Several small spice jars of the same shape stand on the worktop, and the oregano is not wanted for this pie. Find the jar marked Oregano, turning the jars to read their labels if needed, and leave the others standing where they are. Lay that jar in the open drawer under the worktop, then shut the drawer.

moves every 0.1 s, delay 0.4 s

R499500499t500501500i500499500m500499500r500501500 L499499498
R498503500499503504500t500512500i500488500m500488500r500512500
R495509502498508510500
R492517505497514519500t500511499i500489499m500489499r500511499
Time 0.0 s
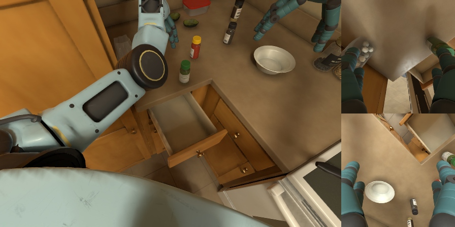C559 R568554335500600500405500532112t519434631i519566631m481566631r481434631e592512263 L487588384500600499595500468112t519566631i519434631m481434631r481566631e482561312

R489524507496520527500t500506500i500494500m500494500r500506500 L500500499
R487530509495523532500t500509501i500487501m500487501r500513501
R487532509494525535500t500504500i500495500m500495500r500505500
R486533509494526536500t500510500i500484500m500484500r500516500
R485533509494527536500t500522498i500468496m500468496r500532496
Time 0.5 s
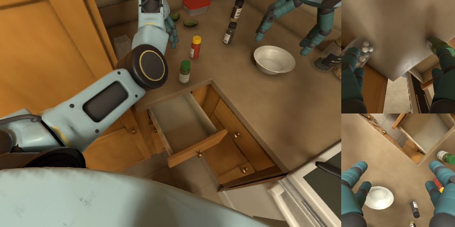C559 R566559337484599498411486543088t519448631i519553631m481553631r481447631e595516265 L487588383500600499595500468112t519566631i519434631m481434631r481566631e482561312

R484533509493527536500t500498499i500504499m500504499r500496499
R482534510493527536500
R480535511491528535500t500486500i500519500m500519500r500481500
R477536512490529535500
R474536514488529534500
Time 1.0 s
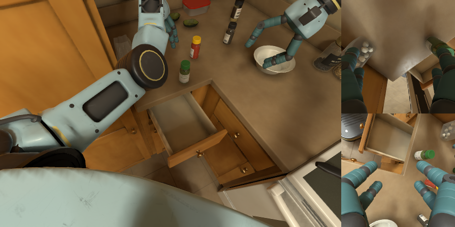C559 R558573341437578505450455574057t519461631i519534632m481534632r481466632e605531263 L487588384500600499595500468112t519566631i519434631m481434631r481566631e482561312

R471537515487529533500
R468538517486529532500
R466539517484529531500
R465538517484529531500
R464538517483529531500
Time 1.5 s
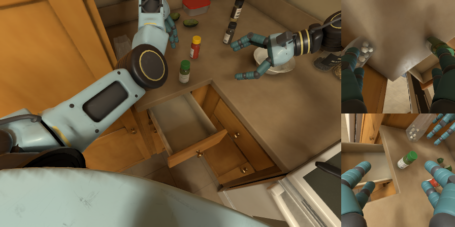C559 R549585347415548523498455589080t519452631i519548631m481548631r481452631e610547259 L487588384500600499595500468112t519566631i519434631m481434631r481566631e482561312

R466536516485527529500
R470531513487524525500
R479523509490517518500
R487513504494510511500
R494506501
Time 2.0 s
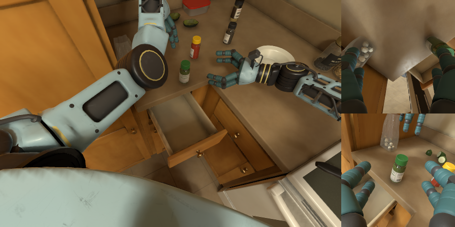C559 R536599355415519549546484587080t519452631i519548631m481548631r481452631e608566259 L487588384500600499595500468112t519566631i519434631m481434631r481566631e482561312

hold
hold
hold
hold
hold
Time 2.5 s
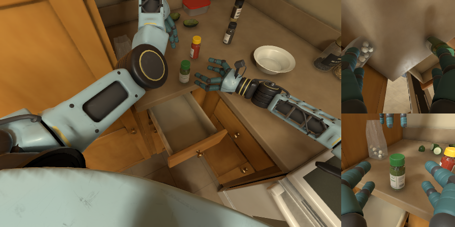C559 R531605358420511560560500580080t519452631i519548631m481548631r481452631e605576258 L487588384500600499595500468112t519566631i519434631m481434631r481566631e482561312

R499499499
R498498499
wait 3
R498500499t500501500i500499500m500499500r500501500
R493503503t500505500i500495500m500495500r500505500
R486507508
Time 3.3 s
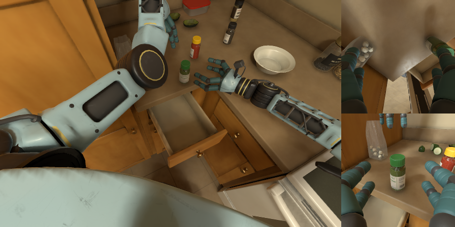C559 R531604358421511560560500580080t519452631i519548631m481548631r481452631e605576258 L487588384500600499595500468112t519566631i519434631m481434631r481566631e482561312

R478511514t500505500i500495500m500495500r500505500
R471514519t500505500i500495500m500495500r500505500
R469514520t500505500i500495500m500495500r500505500
R470512519t500505500i500495500m500495500r500505500
R475509516t500505500i500495500m500495500r500505500
R479506514t500505500i500495500m500495500r500505500
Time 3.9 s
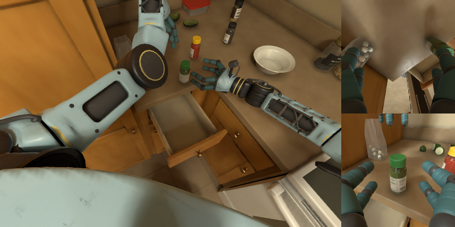C559 R524608363420510560560500580067t519459631i519542631m481542631r481458631e600578262 L487588384500600499595500468112t519566631i519434631m481434631r481566631e482561312

R483503511t500505500i500495500m500495500r500505500
R486502508t500505500i500495500m500495500r500505500
R491501505t500505500i500495500m500495500r500505500
Rt500505500i500495500m500495500r500505500
Rt500505500i500495500m500495500r500505500
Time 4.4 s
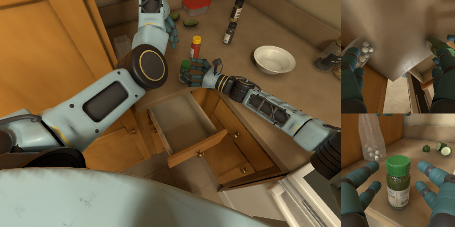C559 R515611369420510559560500580052t519466631i519535631m481535631r481465631e589581269 L487588384500600499595500468112t519566631i519434631m481434631r481566631e482561312

Rt500505500i500495500m500495500r500505500
Rt500505500i500495500m500495500r500505500
Rt500505500i500495500m500495500r500505500
Rt500505500i500495500m500499500r500501500
Rt500499500i500495500
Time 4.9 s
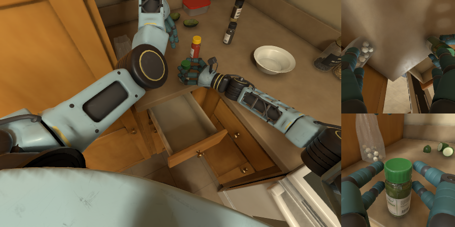C559 R513612370420511560560500580038t519474631i519528631m481528631r481472631e587581271 L487588384500600499595500468112t519566631i519434631m481434631r481566631e482561312

Rt500504499i500494498m500492498r500507498
Rt500510497i500485495m500482495r500517495
Rt500517494i500477491m500475491r500526491
Rt500517494i500477491m500475491r500526490
Rm500475491
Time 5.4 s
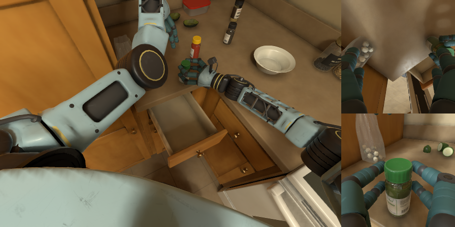C559 R513612370421511560560500580032t519476631i519524631m481527631r481473631e587581271 L487588384500600499595500468112t519566631i519434631m481434631r481566631e482561312

R501499498t500515495r500525491
hold
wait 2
R503486496500501500500
R507473492499503499500
R516469479496511498500
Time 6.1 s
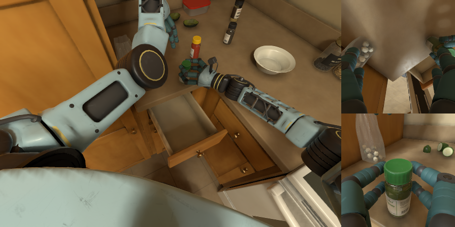C559 R514612370421511560560500580028t519479630i519522630m481525631r481475631e587581271 L487588384500600499595500468112t519566631i519434631m481434631r481566631e482561312

R524477464490520495500
R528499451484527493500e547496458
R525518446479531490500e533508459
R516532448472529488500e517507475
R506535455466525487500
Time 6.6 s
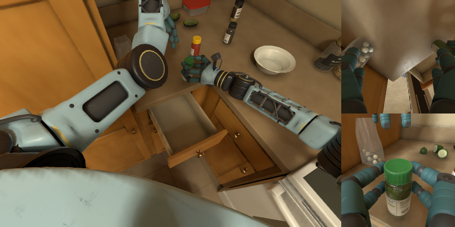C559 R518605366427515567568502574028t519479630i519522630m481525631r481475631e597577265 L487588383500600499595499468112t519566631i519434631m481434631r481566631e482561312

R498532463462520488500
R492530468459517488500
R488528470457514488500
R487527471457513488500
R486526472457513489500e462487539
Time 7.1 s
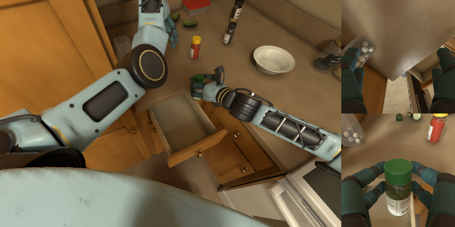C559 R525615349460550577591511541027t519479630i519522630m481525631r481475631e605577257 L487588384500600499595500468112t519566631i519434631m481434631r481566631e482561313

R486526473457514489500e456492537
R486526474457514489500e452495534
R486528474457514489500
R486536476460512490500
R487545479465511492500
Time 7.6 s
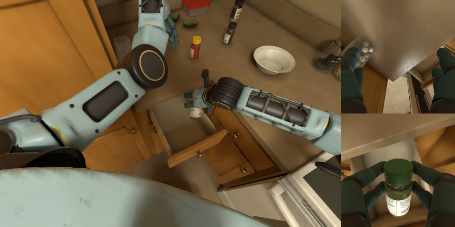C559 R522627337482589542598513515027t519479630i519522630m481525631r481475631e594571271 L487588384500600499595500468112t519566631i519434631m481434631r481566631e482561312

R491554484475508494500
R494558489485505496500
R498555493493503498500
R499546496
R500530498
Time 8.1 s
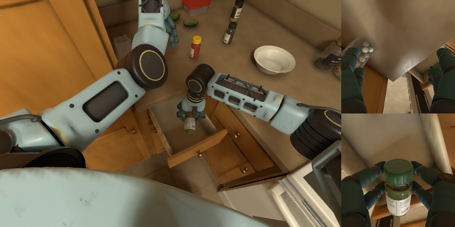C559 R518643327497600493600502494027t519479630i519522630m481525631r481475631e574575279 L487588384500600499595500468112t519566631i519434631m481434631r481566631e482561312

hold
hold
hold
hold
hold
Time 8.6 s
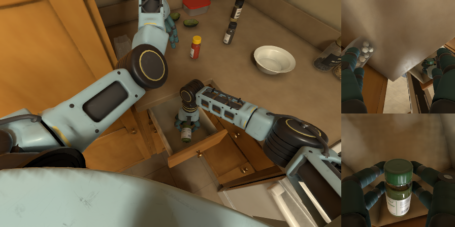C559 R517660326499599486600500492027t519479630i519522630m481525631r481475631e566582278 L487588384500600499595500468112t519566631i519434631m481434631r481566631e482561312

R500504499
R500510499499500500500
R500518499
R501522499e484505499
R500521499
R501518499
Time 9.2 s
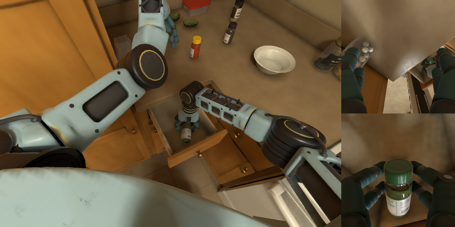C559 R517662326499599486600500492027t519479630i519522630m481525631r481475631e565583278 L487588384500600499595500468112t519566631i519434631m481434631r481566631e482561312

R500513498
R500509499500500500500
R500505498
hold
hold
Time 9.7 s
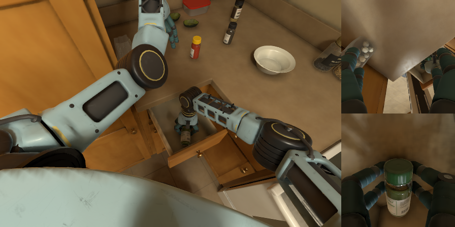C559 R517669326499599486600500491027t519479630i519522630m481525631r481475631e560585277 L487588384500600499595500468112t519566631i519434631m481434631r481566631e482561312

hold
R500500499t500507498i500489497m500487496r500513496
R500498499t500500501i500501500m500501500r500499500
Rt500498500i500502500m500502500r500498500
Rt500496500i500503500m500504500r500496500
Rt500488500i500510500m500510500r500490500
Rt500488500i500511500m500510500r500489500
Rm500505500r500494500
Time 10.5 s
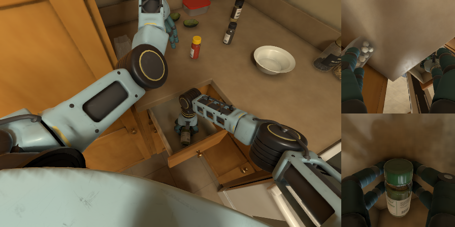C559 R517670326499599486600500492030t519478631i519524631m481527631r481474631e559585277 L487588384500600499595500468112t519566631i519434631m481434631r481566631e482561312

Ri500504500
Rt500497500i500503500m500501500r500498500
R500490498t500496500i500504500m500503500r500497500
R500477498
R500459498
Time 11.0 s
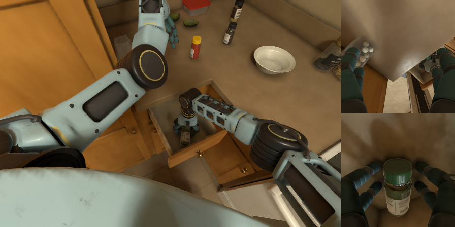C559 R517670326499599486600500492054t519465631i519535631m481536631r481464631e559585277 L487588384500600499595500468112t519566631i519434631m481434631r481566631e482561312

R500444498
R501434497e528474509
R501430495500499500500e528471508
R506436483503495501500
R511447467506490501500
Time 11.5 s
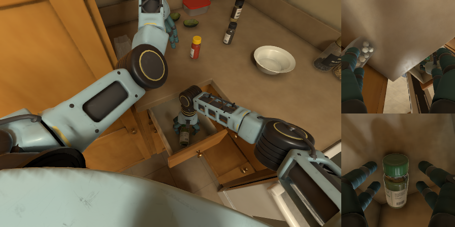C559 R517663326499599486600500492061t519461631i519538631m481538631r481462631e565582278 L487588384500600499595499468112t519566631i519434631m481434631r481566631e482561312

R518465451510485501500
R524482439513481501500
R526496433514479501500
R527503430514478502500e555498461
R527513432515477502500e552499456
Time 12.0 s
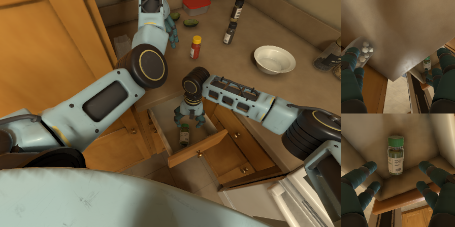C559 R519638320499600491600501498062t519461631i519539631m481539631r481462631e581573277 L487588383500600499595499468112t519566631i519434631m481434631r481566631e482561312

R526522435515476503500e548501451
R523529444514478504500
R518531456512481504500
R512525471508486503500
hold
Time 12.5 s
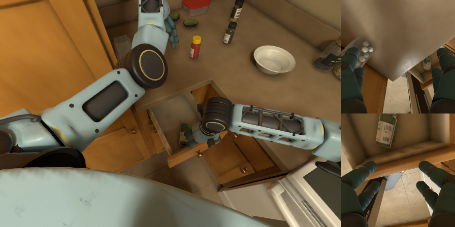C559 R530639294496599514596500529062t519461631i519539631m481539631r481462631e603573262 L487588384500600499595500468112t519566631i519434631m481434631r481566631e482561312

R502507493
hold
hold
hold
hold
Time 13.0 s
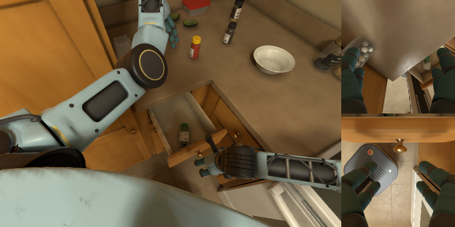C559 R534648283489597523589499546062t519461631i519539631m481539631r481462631e611575250 L487588384500600499595500468112t519566631i519434631m481434631r481566631e482561313

hold
hold
R499500501
hold
hold
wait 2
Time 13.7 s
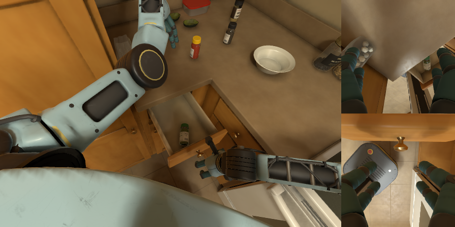C559 R535648283489597523589499546062t519461631i519539631m481539631r481462631e611575250 L487588384500600499595500468112t519566631i519434631m481434631r481566631e482561313

R497502504
R494504510
R490507518
R487508525501500500500
R483509532504499501500e484505520
R480508540507499503500e482506520
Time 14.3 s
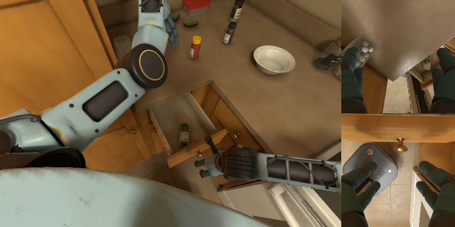C559 R534649285489597523589499546062t519461631i519539631m481539631r481462631e610575251 L487588384500600499595500468112t519566631i519434631m481434631r481566631e482561313

R477507547512499505500e481507518
R474505553516498506500e480510516
R473505556517498507500i500501501e479511515
R472504557518498507500e479512513
R472503557518498508500e477513513
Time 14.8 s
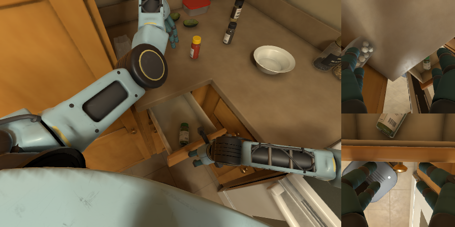C559 R527653300486594530588498547061t519461631i519538630m481539631r481462631e604578258 L487588384500600500595500468112t519566631i519434631m481434631r481566631e482561313

R472503557518498508500e475514512
R472503556518497507500e473515511
R472503556518497507500e471516510
R473503554516498506500e469515510
R475502550514498506500e468513511
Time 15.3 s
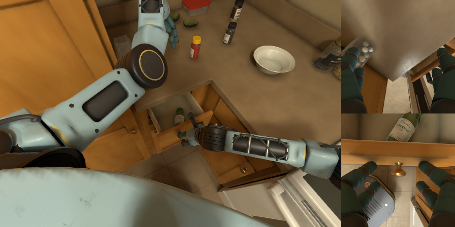C559 R516654323476583551588495548062t519461631i519538631m481539631r481462631e595583264 L487588384500600499595500468112t519566631i519434631m481434631r481566631e482561313

R479501543510499504500e470508511
R483500534507499503500e474504511
R487500525
R491499517
R495499510
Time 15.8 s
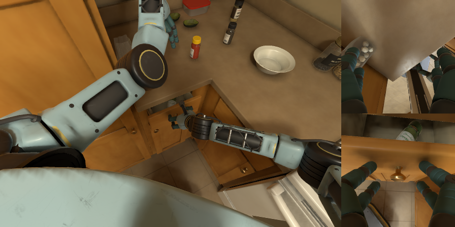C559 R506655343469570565587493549062t519461631i519539631m481539631r481462631e583588268 L487588384500600499595500468112t519566631i519434631m481434631r481566631e482561312

R498499504
hold
hold
hold
hold
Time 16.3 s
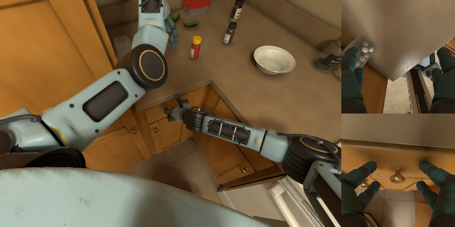C559 R503655349468568566587493549061t519461631i519538631m481539631r481462631e578588271 L487588384500600499595500468112t519566631i519434631m481434631r481566631e482561313

Ri500502500
hold
Ri500503500
Rt500498500i500505500m500502500r500498500
R501498496t500487500i500518500m500513500r500487500
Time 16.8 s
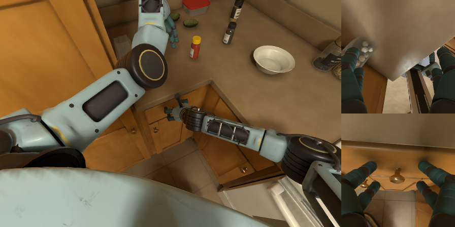C559 R504656349469568566587493548061t519461631i519538631m481539631r481462631e577589271 L487588384500600499595500468112t519566631i519434631m481434631r481566631e482561313

R505496487i500521499r500487500
R511495476500499499500t500491500i500522499
R516495464i500508499
R520493458i500498500e534500480
R522492455i500494501e535498478
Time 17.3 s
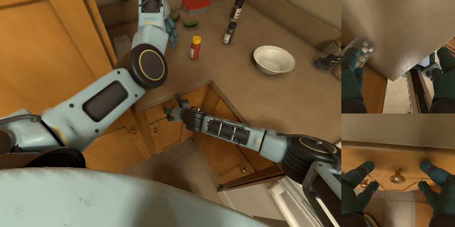C559 R504655348468568566587493549082t519451631i519549631m481547631r481453631e579589270 L487588384500600499595500468112t519566631i519434631m481434631r481566631e482561313

R520493458 L500499498
R517494463
R511496474
R507497485i500499500
R503499493
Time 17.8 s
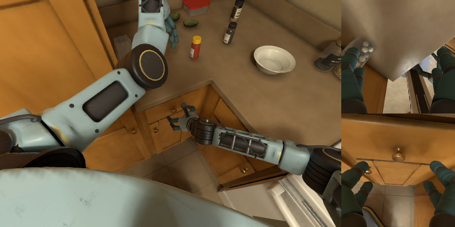C559 R512652332468568566587492549089t519448631i519553631m481551631r481449631e591589262 L487588384500600499595500468112t519566631i519434631m481434631r481566631e482561312

hold
hold
hold
hold
hold
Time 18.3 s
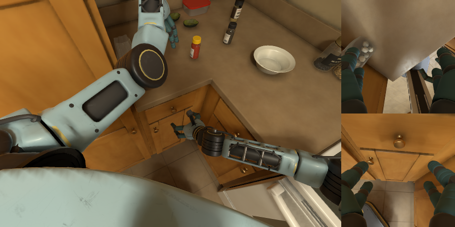C559 R514652327468568566587492549088t519448631i519552631m481551631r481449631e596589258 L487588384500600499595500468112t519566631i519434631m481434631r481566631e482560313

hold
hold
hold
hold
hold
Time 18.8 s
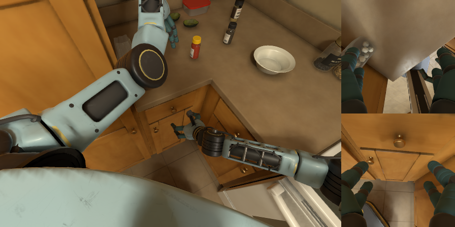C559 R514652327468568566587492549088t519448631i519552631m481551631r481449631e596589258 L487588384500600499595500468112t519566631i519434631m481434631r481566631e482561313

hold
hold
hold
hold
hold
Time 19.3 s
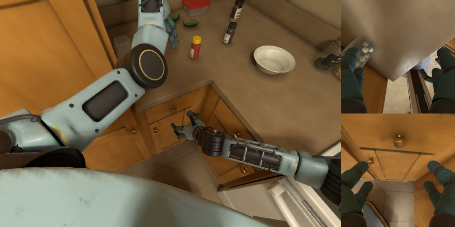C559 R514652327468568566587492549088t519448631i519552631m481551631r481449631e596589258 L487588384500600499595500468112t519566631i519434631m481434631r481566631e482561312

done
